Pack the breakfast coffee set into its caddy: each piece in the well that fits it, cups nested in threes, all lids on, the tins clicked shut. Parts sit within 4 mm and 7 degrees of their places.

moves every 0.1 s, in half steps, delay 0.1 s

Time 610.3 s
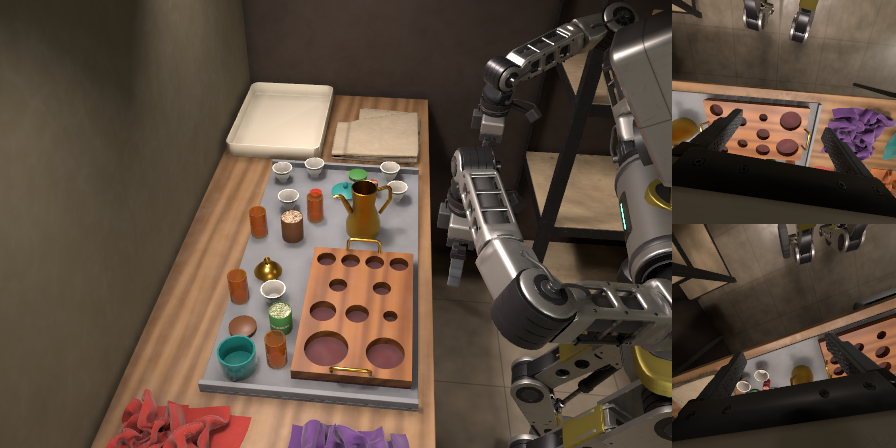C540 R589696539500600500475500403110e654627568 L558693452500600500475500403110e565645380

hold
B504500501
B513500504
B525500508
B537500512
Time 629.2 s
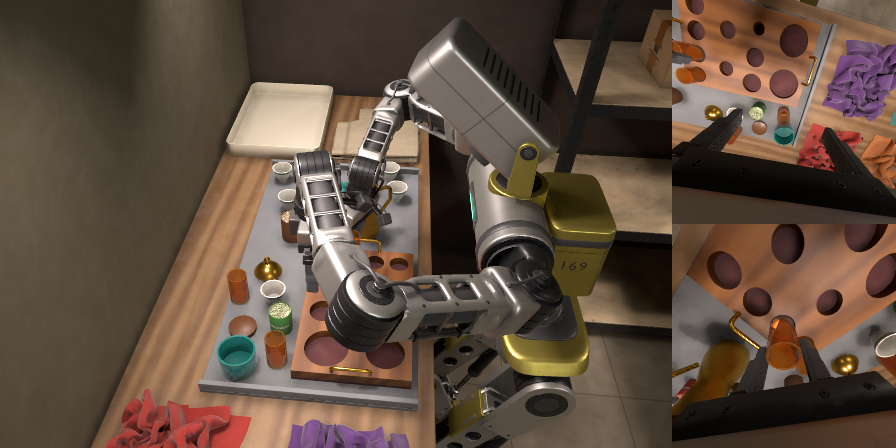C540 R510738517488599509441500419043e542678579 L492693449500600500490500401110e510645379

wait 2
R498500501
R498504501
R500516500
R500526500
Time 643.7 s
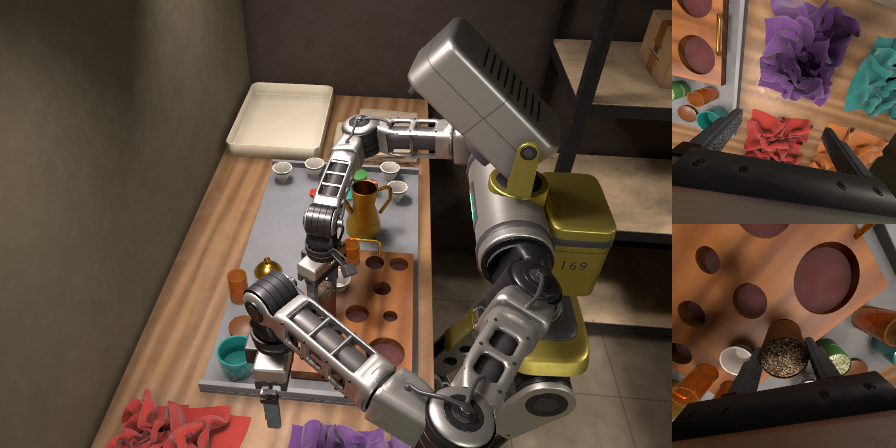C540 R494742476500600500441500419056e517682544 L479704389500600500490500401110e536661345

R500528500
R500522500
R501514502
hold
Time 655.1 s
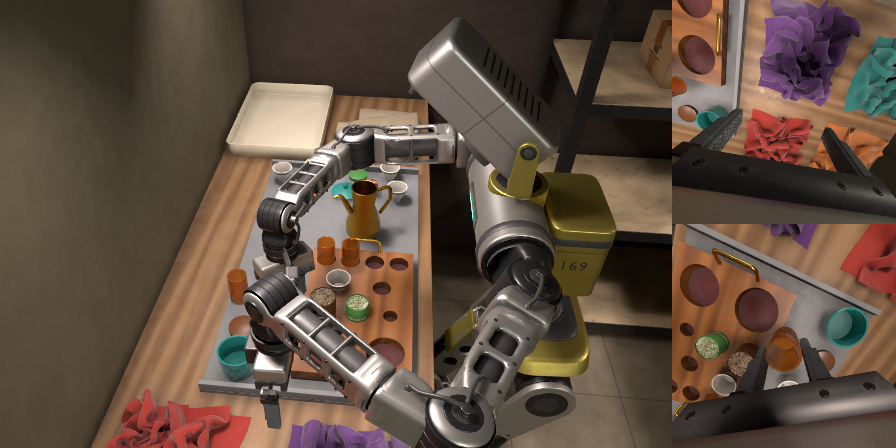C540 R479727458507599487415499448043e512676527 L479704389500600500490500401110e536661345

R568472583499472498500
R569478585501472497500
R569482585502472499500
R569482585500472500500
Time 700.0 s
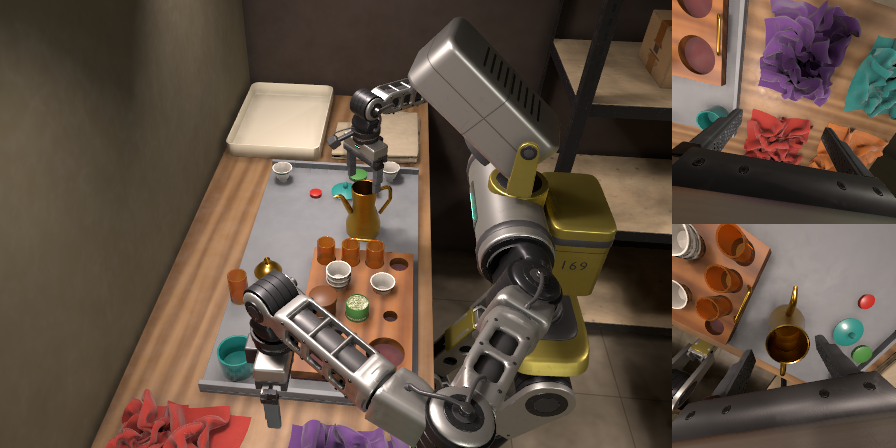C540 R519721552500600499438500578083e579673593 L479704389500600500490500401110e536661345

hold
hold
hold
hold
R500514500
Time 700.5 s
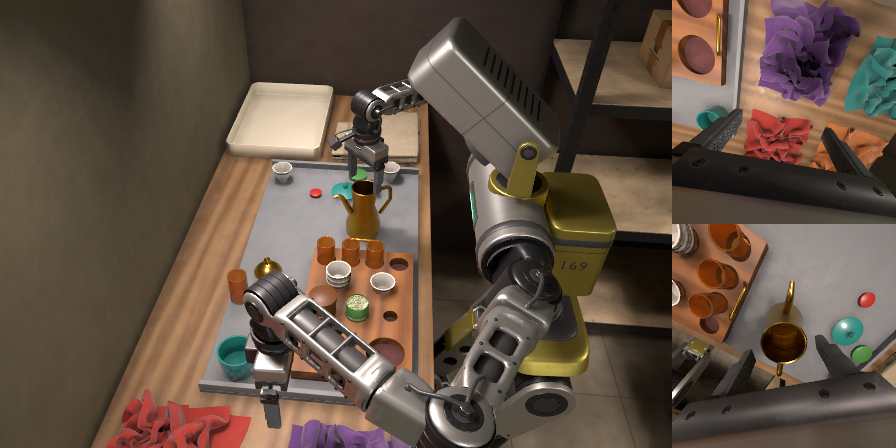C540 R520723554500600500438500578083e580673593 L479704389500600500490500401110e536661345

R500528500
R500540500
R498544501
R500536500
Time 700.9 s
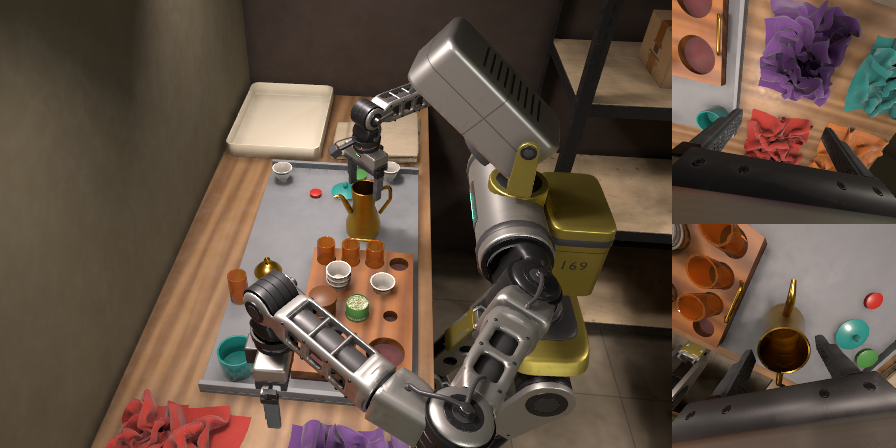C540 R520729554500600500438500578083e580674593 L479704389500600500490500401110e536661345

R500524500500498500474
R500512500
hold
hold
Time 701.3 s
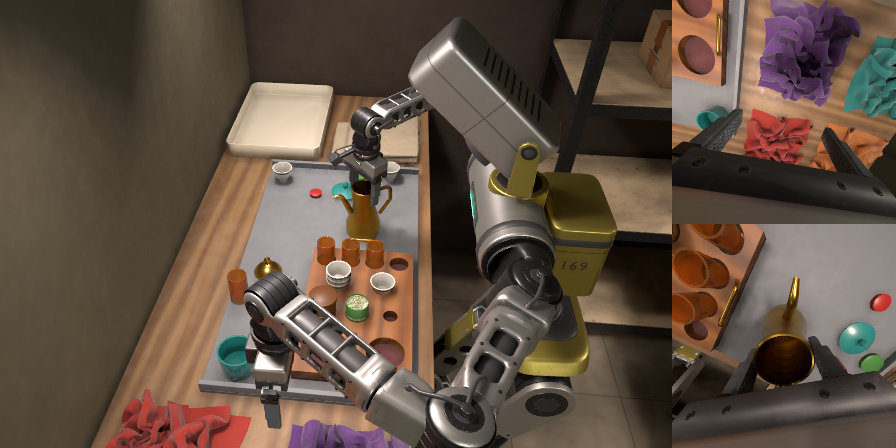C540 R520733554500600500437500578066e580674593 L479704388500600500490500401110e536661345

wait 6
R500500500
R499484498500502500500
R498460494500504500500
R494430481500510500500
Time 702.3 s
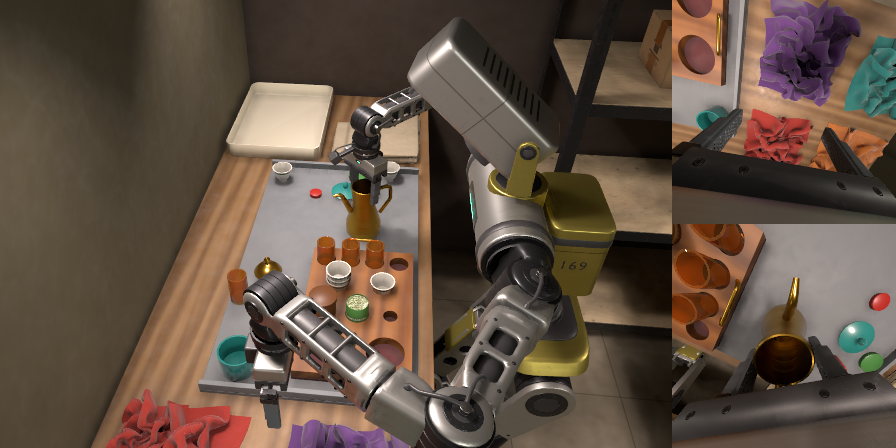C540 R520731553500600500438500578066e580674593 L479704389500600500490500401110e536661345

R492408467500518500500
R487412445500530500500
R484428428500540500500e417498482
R479446414500546500500e406494475
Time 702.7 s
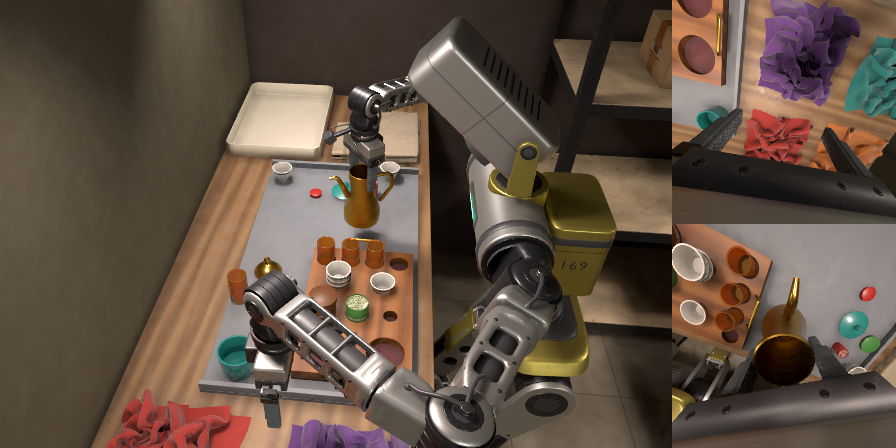C540 R517714544500600500453500588066e572674592 L479704389500600500490500401110e536661345

R479460406500552500500e401494466
R477474400500556500500e400482456
R476482398500558500500e406468448 Le500500500
R478486396501558502500e412464442
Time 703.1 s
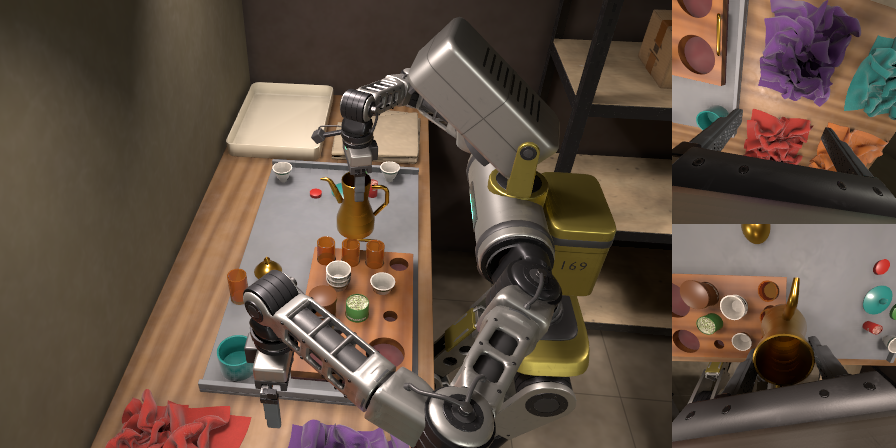C540 R512706523501600500491500600066e550672584 L479704389500600500490500401110e536661345

R478490396501558502500e416474434
R476492398500558500500e422478426
R476492398498558501500
R478492398498558501500
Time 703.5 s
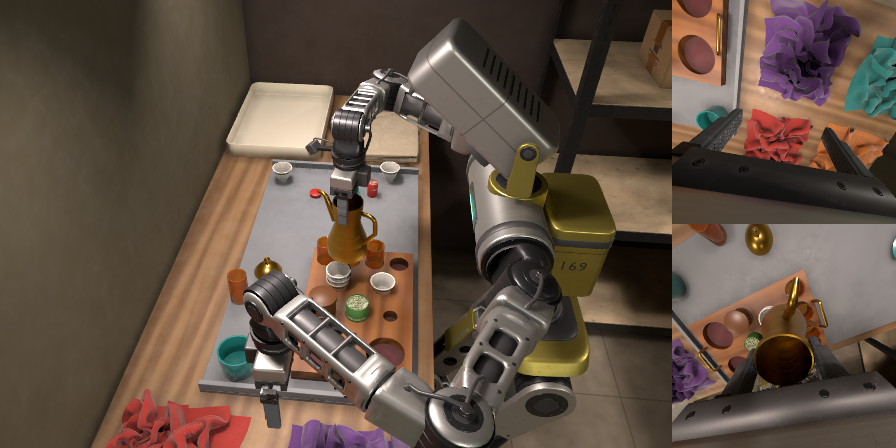C540 R507705500500600500534499594066e531666569 L479704389500600500490500401110e536661345

R478494396500556500500
R476496396500556500500
R476498398501558502500
R479506400499558503500
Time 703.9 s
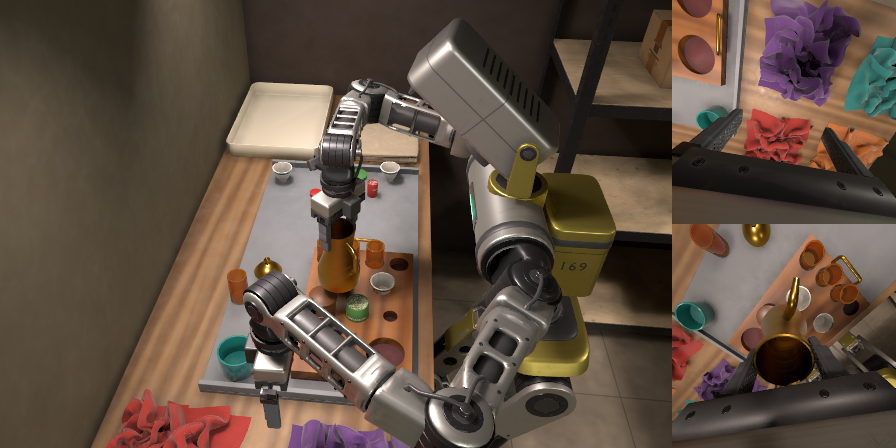C540 R502704477501600501571499571066e518662549 L479704389500600500490500401110e536661345

R479518400498556501500
R479536408500552500500
R481552418500544500500
R486562443498532501500
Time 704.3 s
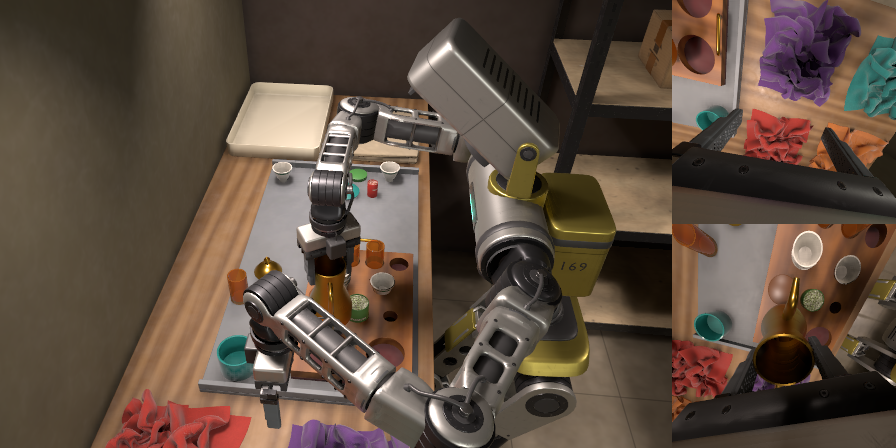C540 R498710456500600501593499536066e512662528 L479704388500600500490500401110e536661345

R492566469498518501500
R496552489500508500500
R499534498
R501514502
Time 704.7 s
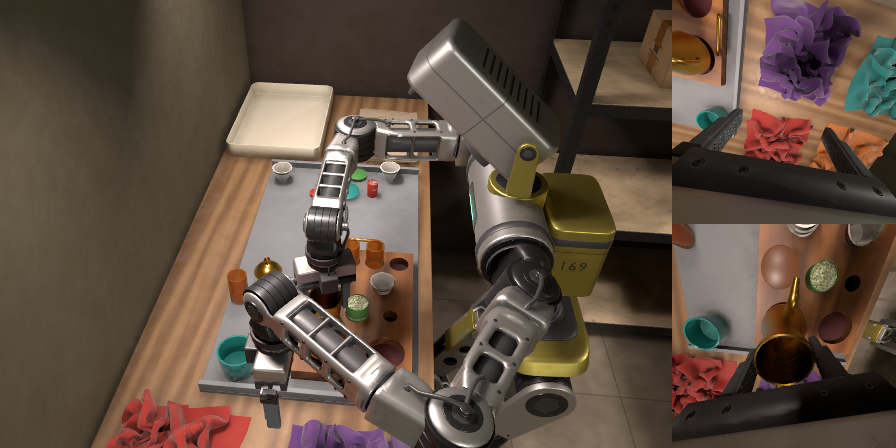C540 R496723449500600500597500524066e511668520 L479704389500600500490500401110e536661345

R501502502
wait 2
R500498500
R500502500
R500514500
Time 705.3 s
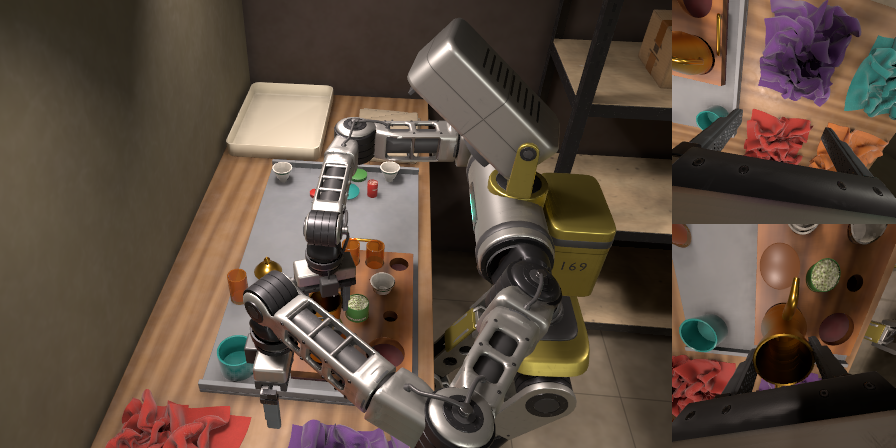C540 R496725449500600500597500524066e511669520 L479704389500600500490500401110e536661345

R500524500
R500524500
R500518500
R500510500
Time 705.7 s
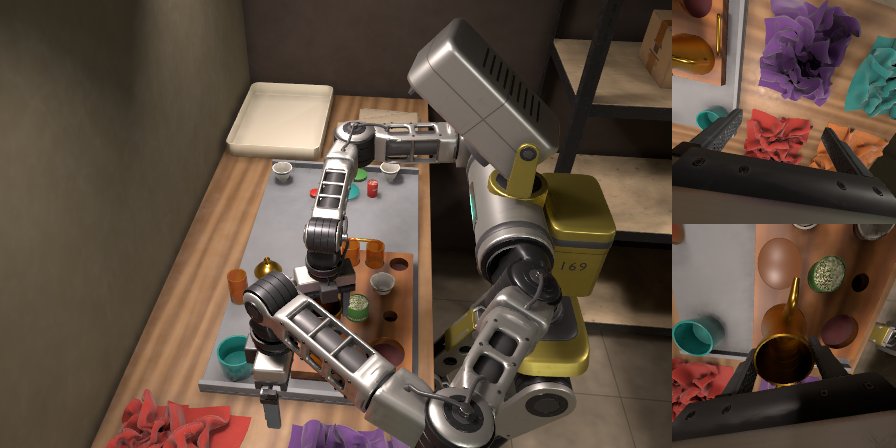C540 R496730449500600500597500525066e511672520 L479704389500600500490500401110e536661345

hold
hold
hold
R500498500498500501511
hold
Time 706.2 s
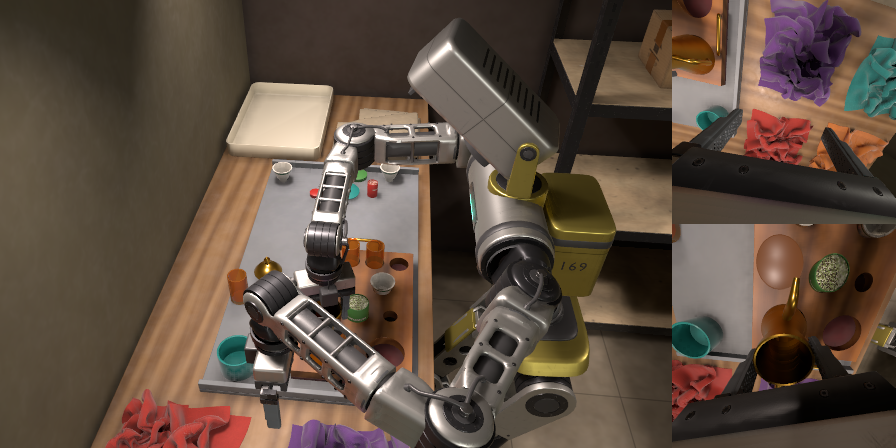C540 R496731449500600500597500525066e511673519 L479704389500600500490500401110e536661345

hold
hold
R500492500
R500474500
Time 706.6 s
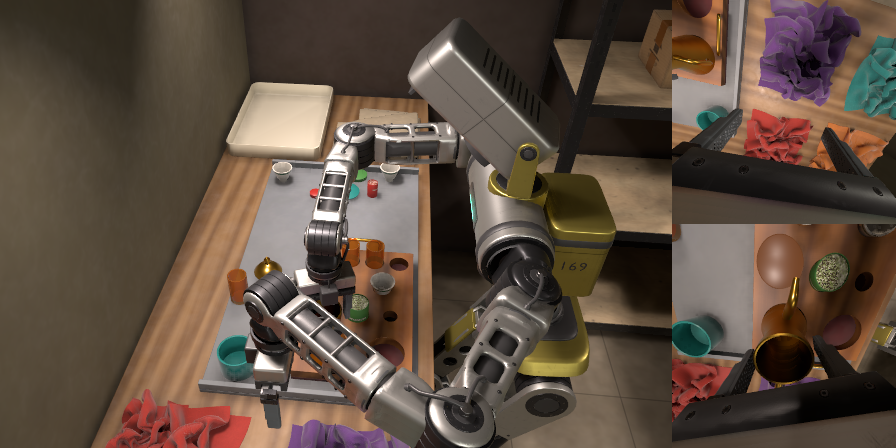C540 R496731449500600500597500525077e511673520 L479704389500600500490500401110e536661345

R500458500
R501446502
R490450509497502499500
R472466524493506498500
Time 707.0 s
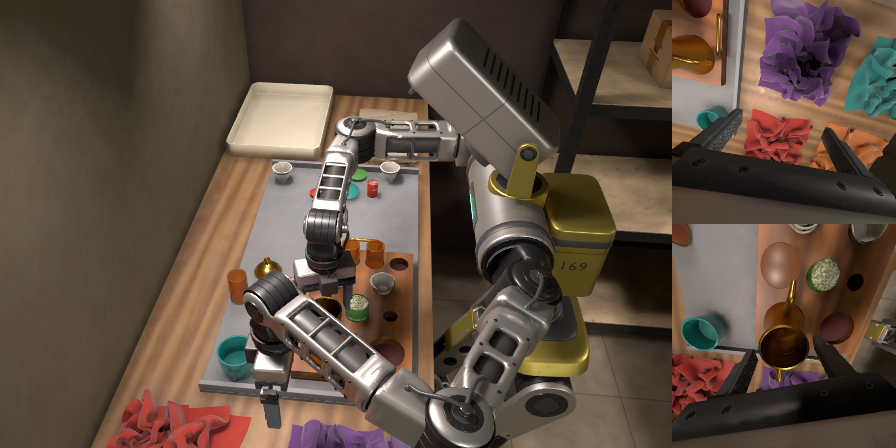C540 R496722449500600499597500525077e511668520 L479704389500600500490500401110e536661345

R452488540489510497482
R435504552484514497500
R426514559482514497500
R426520559482514497500
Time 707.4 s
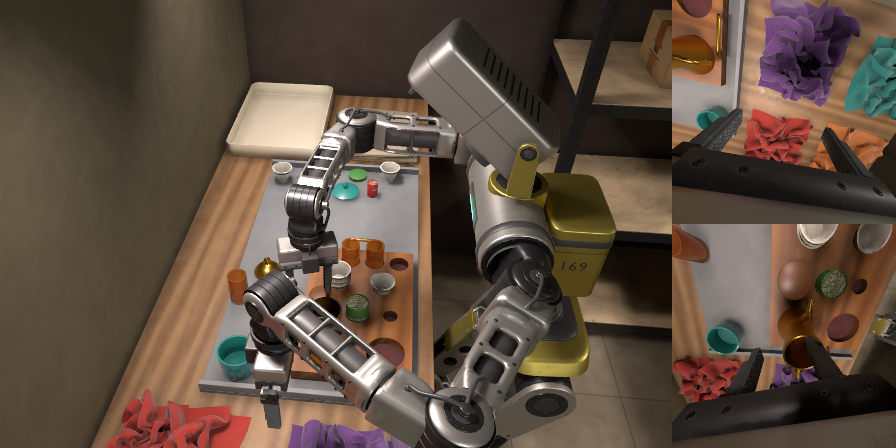C540 R486719457501600491598500517059e512668529 L479704389500600500490500401110e536661345

R426522559482514497500
R426524559483514499500
R426528559481514500500
R426528559481514500500
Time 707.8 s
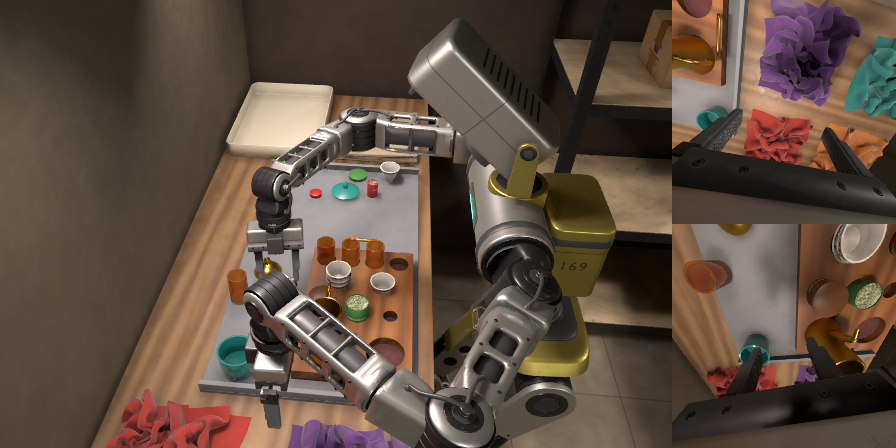C540 R469723471502597477600500507059e514674539 L479704389500600500490500401110e536661345

R426530559484514501500
R428532556484516501500
R435534552484514501500
R445536545486510502500
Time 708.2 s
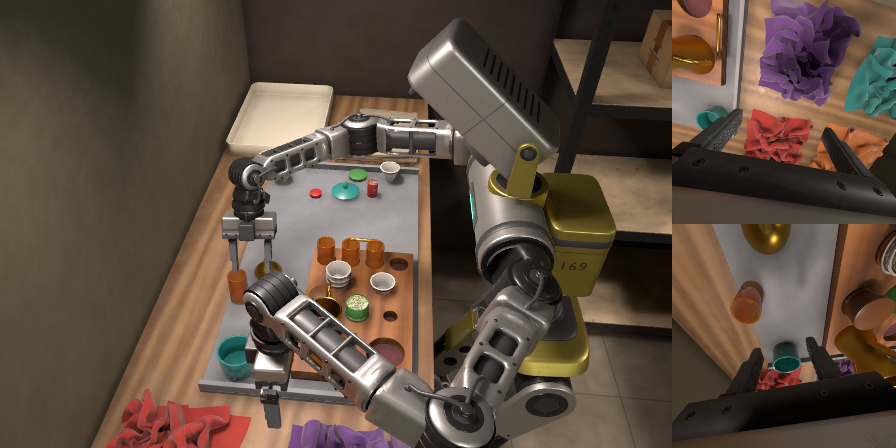C540 R453730484499593464600500496059e515680541 L479704389500600500490500401110e536661345

R462534531490508503500
R478528515
R490518507498502501500
hold
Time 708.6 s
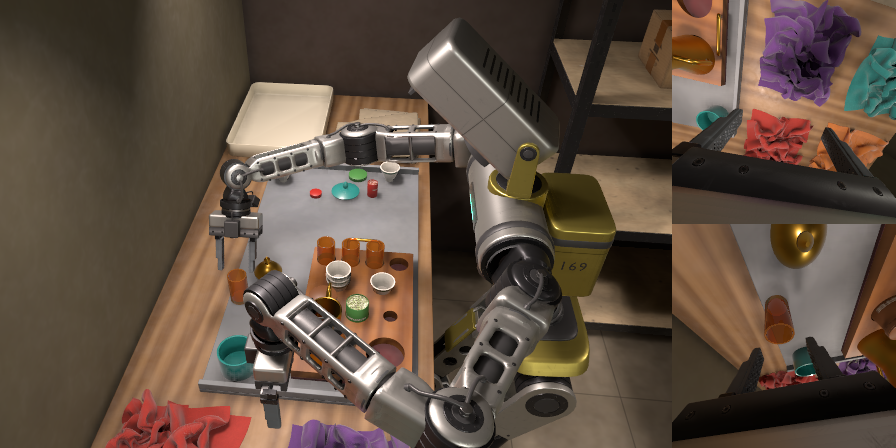C540 R444737491496590457599500490059e515684538 L479704389500600500490500401110e536661345

hold
R500500500
hold
R500510500
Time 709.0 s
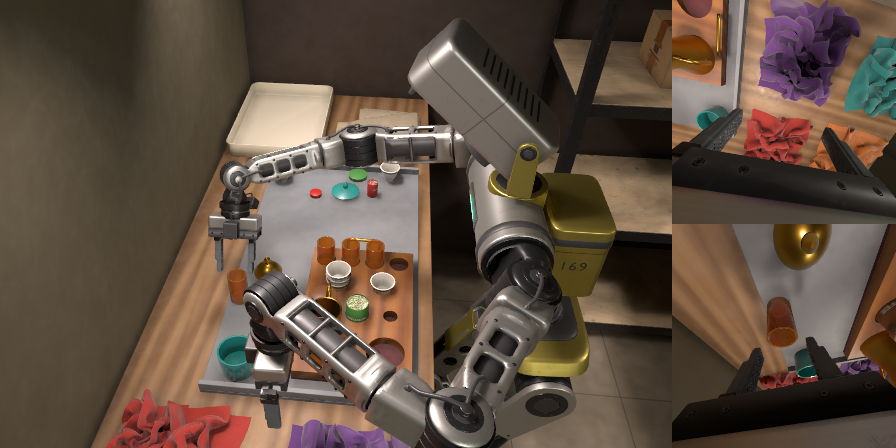C540 R444738491495590457599500490059e515684537 L479704389500600500490500401110e536661345

R500526500
R499536498
R499534498
R500524500
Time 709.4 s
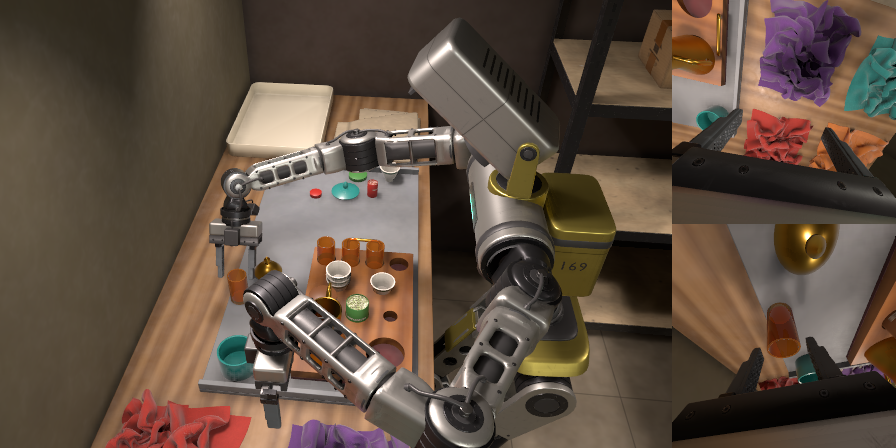C540 R444744491496590457599500490059e515686536 L479704389500600500490500401110e536661345

hold
hold
R500500500500500500477
hold
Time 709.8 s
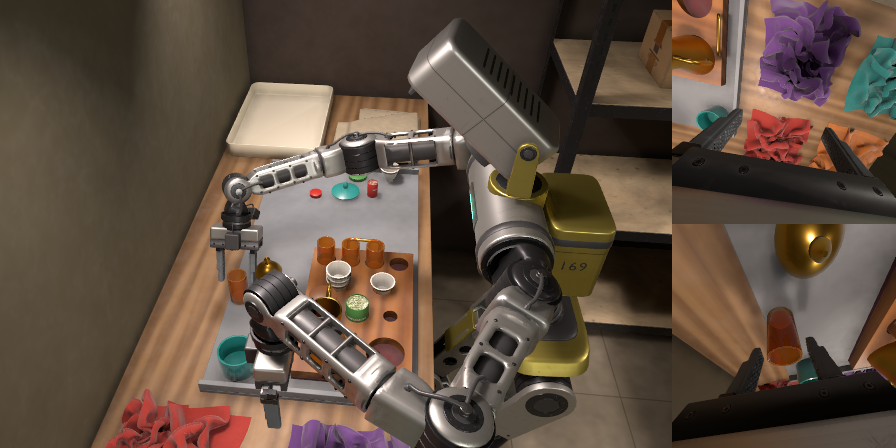C540 R444746491495590457599500490059e515688535 L479704389500600500490500401110e536661345

hold
hold
R502496499
R504482501
R511462503500496500500
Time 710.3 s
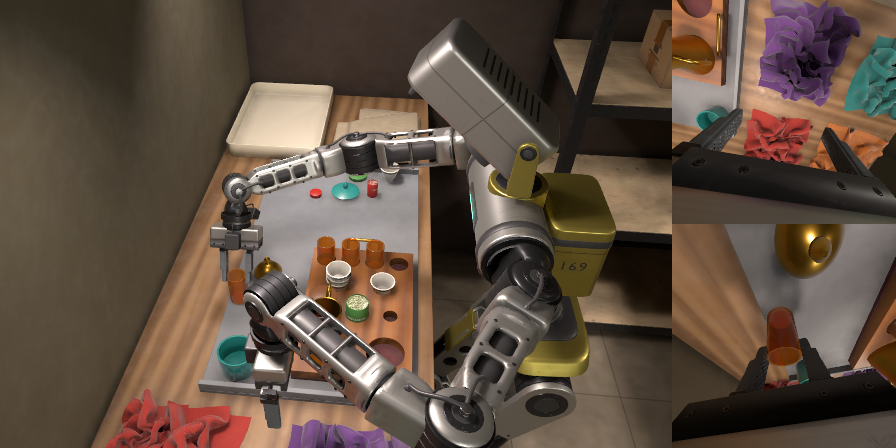C540 R444746491495590457599500490043e515688535 L479704389500600500490500401110e536661345

R536444508500488500500
R563436514500480500500
R584442520500474500500
R595450521499472498500
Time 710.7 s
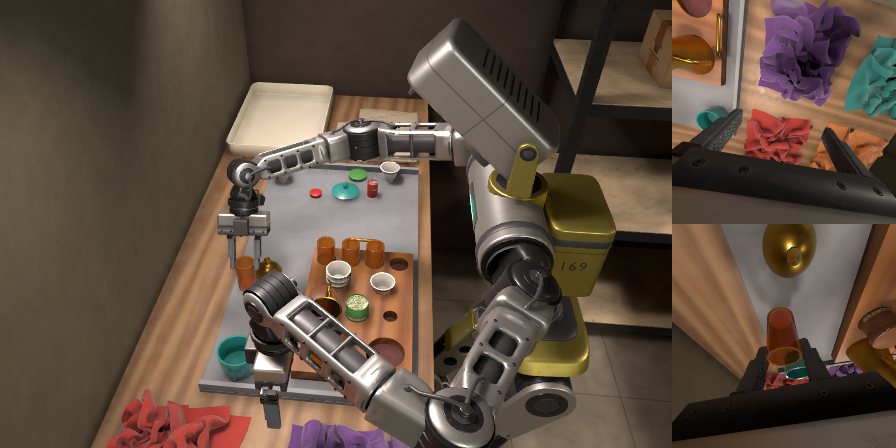C540 R452735493499590457600501498043e518684547 L479704389500600500490500401110e536661345

R598458519499470498500
R601464521499468498500
R601470523499468498500
R601472523499468498500
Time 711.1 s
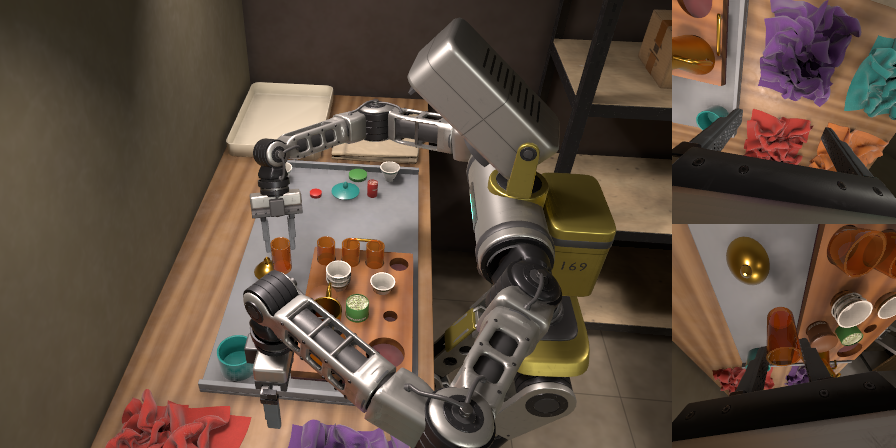C540 R473726497508590458598500520043e527682563 L479704389500600500490500401110e536661345

R603474522499466498500
R604474524499466498500
R604474524500466500500
R604476524500468500500
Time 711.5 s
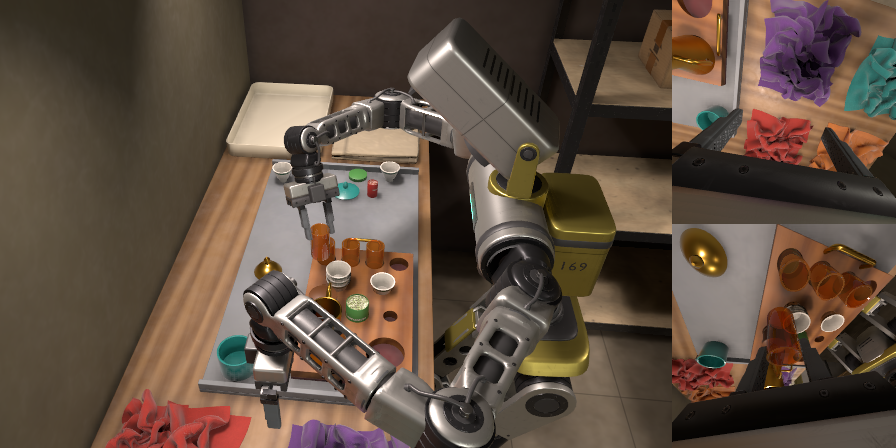C540 R495720502519590461590500543043e536680574 L479704389500600500490500401110e536661345

R604482524499468498500
R604488524499466498500
R604502524499466498500
R601518523499468498500
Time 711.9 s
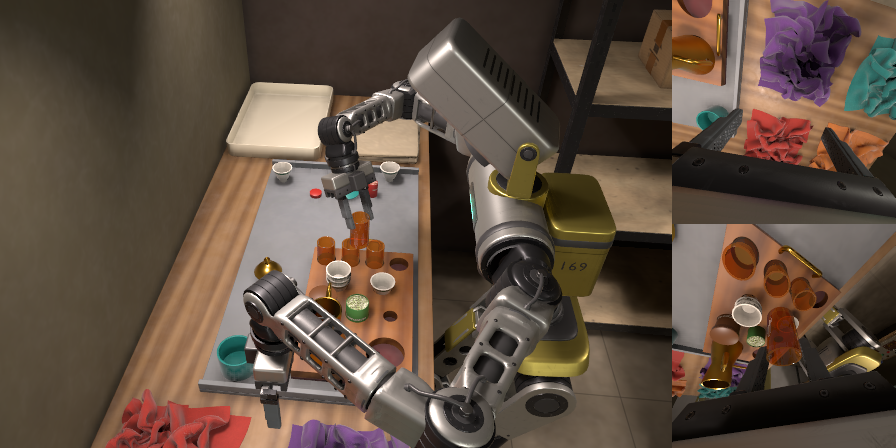C540 R518716508527590467577500564043e547678582 L479704389500600500490500401110e536661345

R588544520499472498500
R571564518499476498500
R545574511499484498500
R523572505
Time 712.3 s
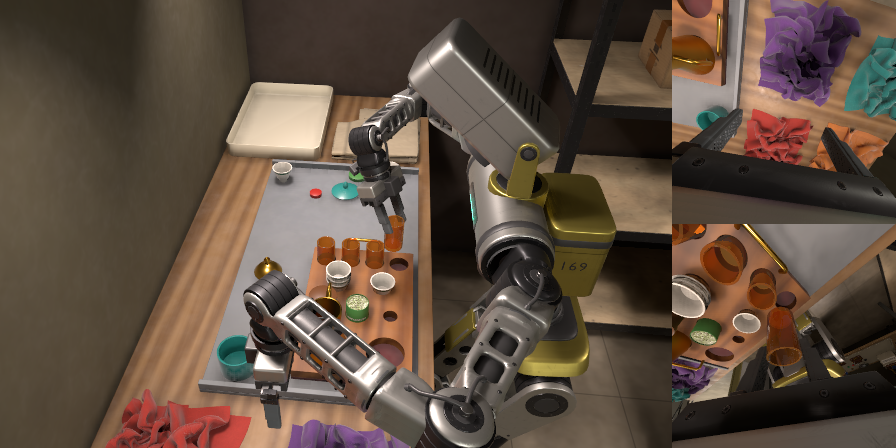C540 R538725512534590473562500579043e558681587 L479704389500600500490500401110e536661345

R507554502500498500500
R501534502
R500516500
hold
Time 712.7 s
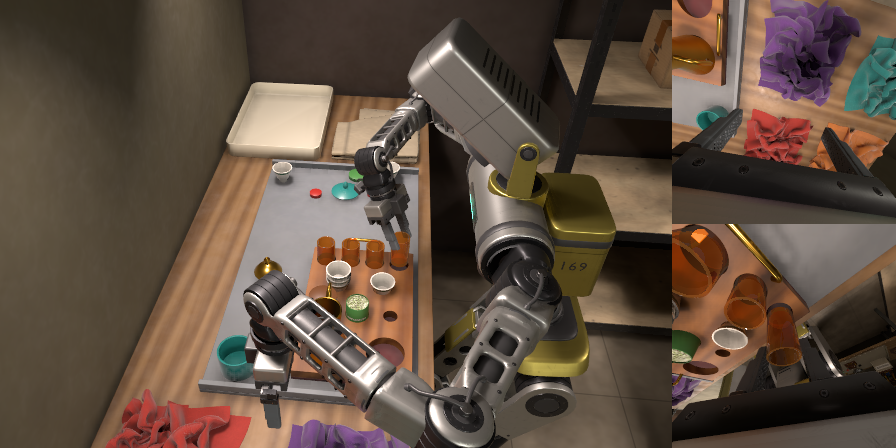C540 R541737513536590474559500581043e560685587 L479704389500600500490500401110e536661345

hold
R499500498
R499504498
R499516498
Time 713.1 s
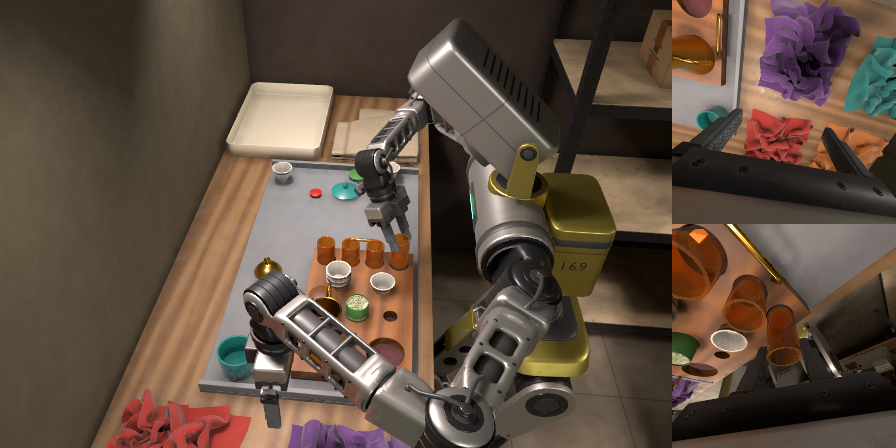C540 R541738513535590474559500581043e560685587 L479704389500600500490500401110e536661345

R500526500
R500526500
R500522500e497500499
R500512500
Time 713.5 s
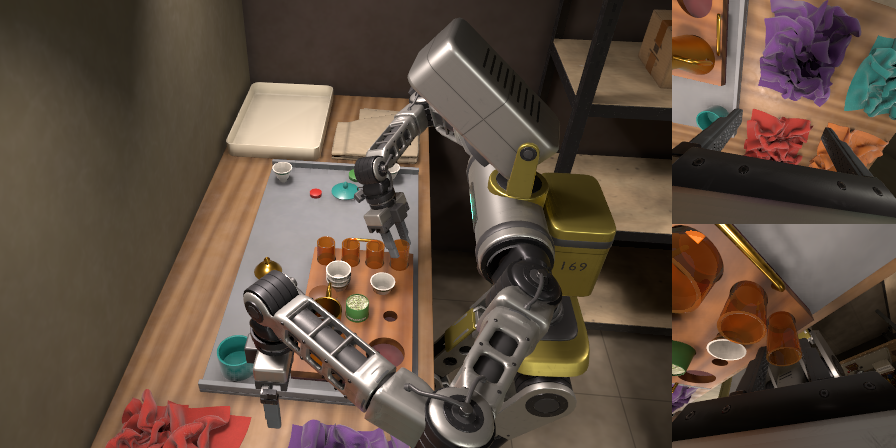C540 R541743513536590474559500581043e560687587 L479704389500600500490500401110e536661345

hold
hold
R500500500500500500511
hold
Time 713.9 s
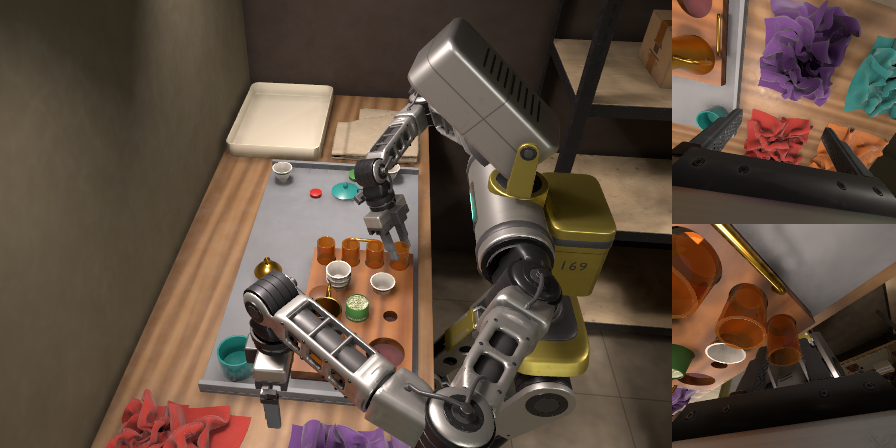C540 R541744513535590474559500581044e560686587 L479704389500600500490500401110e536661345

hold
hold
R500496500
R501480502
R500462506501498502500
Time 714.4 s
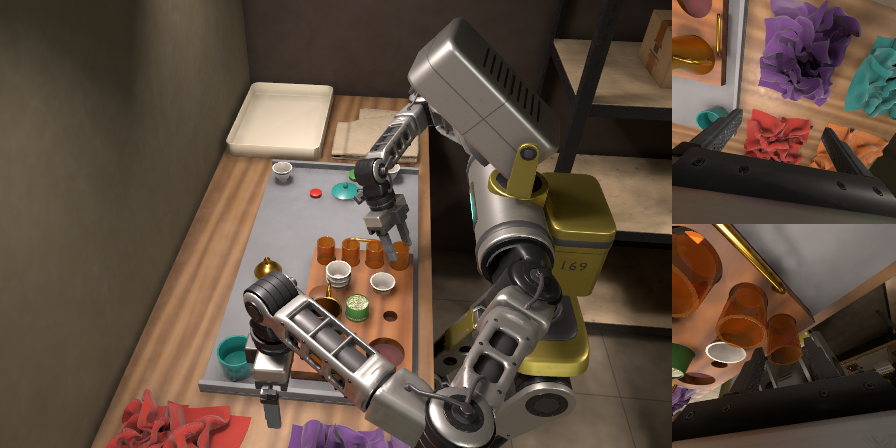C540 R541743513535590474559500581054e560686587 L479704389500600500490500401110e536661345

R500452525501496502500
R500454548503494503520
R503474575504488505500
R503498596504486507500
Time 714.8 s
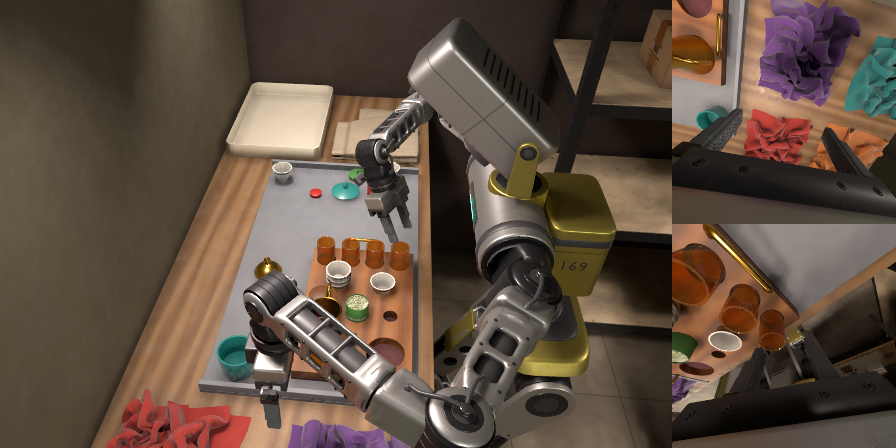C540 R541734520534591477556500583068e565681589 L479704389500600500490500401110e536661345

R501508604504484507500
R500510607504484507500
R501510609505484509500
R501510609505482509500
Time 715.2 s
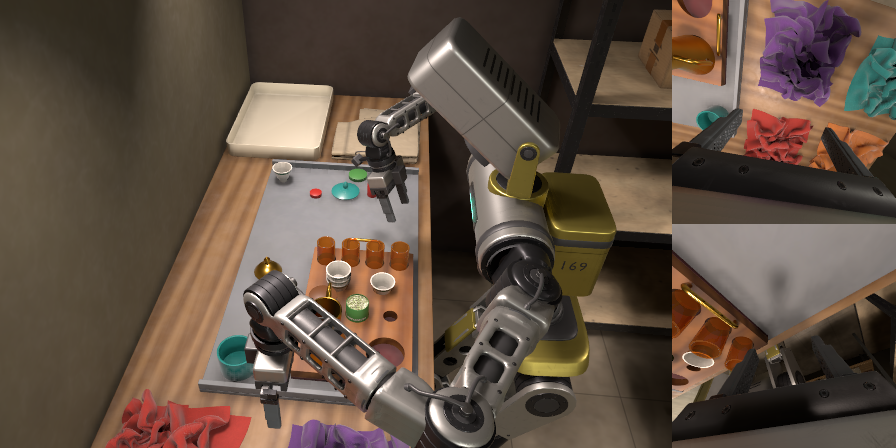C540 R541735544531594483546501589074e581675593 L479704389500600500490500401110e536661345

R500510607505482509500
R500508607505484509500
R500508607505484509500
R500510607505482509500
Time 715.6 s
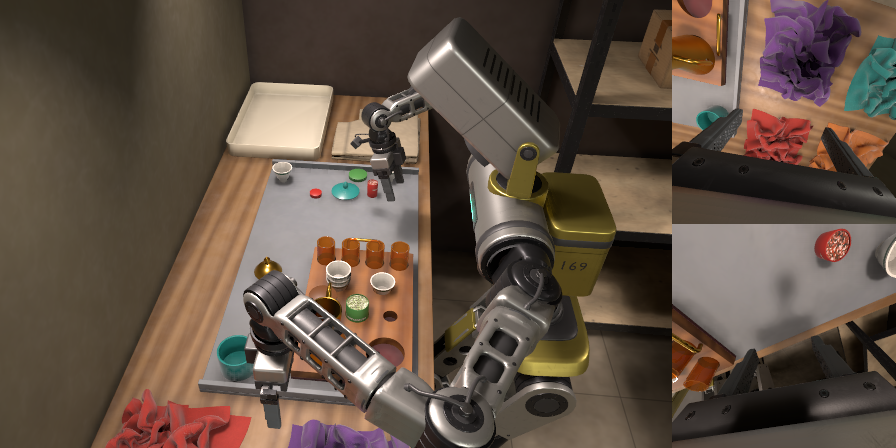C540 R541737568526596490534501594074e593669593 L479704389500600500490500401110e536661345

R500512607503482510500
R500512607503484510500
R501514604503484510500
R500518601502484508500e506504500
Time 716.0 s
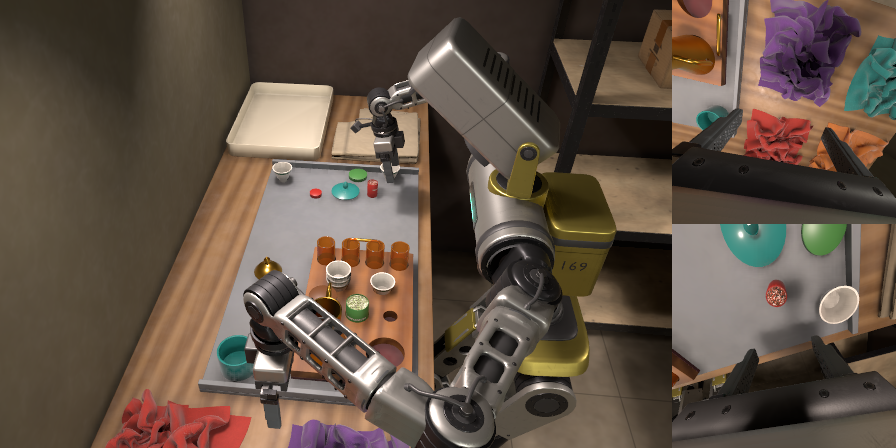C540 R541740592520598495522500598074e599666592 L479704389500600500490500401110e536661345

R500522592502486508500e496508501
R499524576502488508500e494506502
R500526548501490504500
R499522523
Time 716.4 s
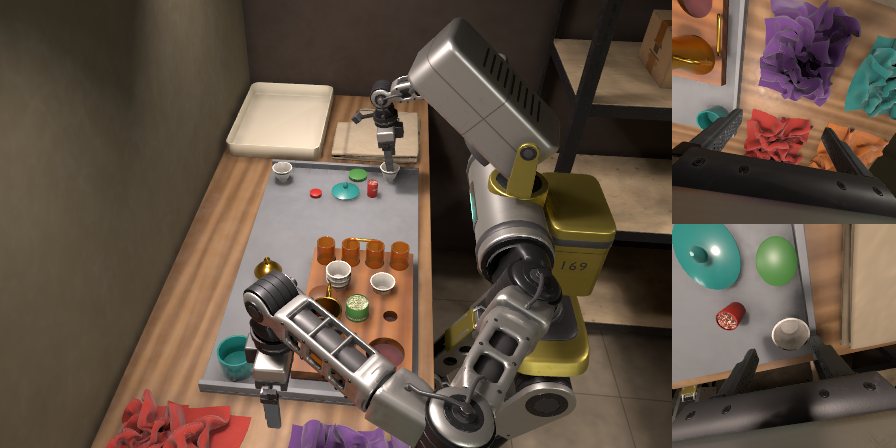C540 R542745610516599498512500599074e599667592 L479704389500600500490500401110e536661345

R499514509503498501500
hold
R500500500
hold
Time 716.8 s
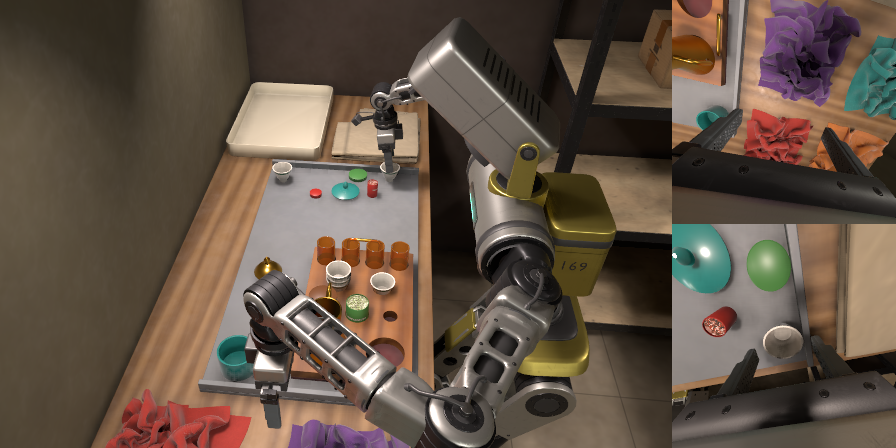C540 R542747612515599499510500599074e598667592 L479704389500600500490500401110e536661345

R500502500
R500512500
R499522498
R499524498
R502520499
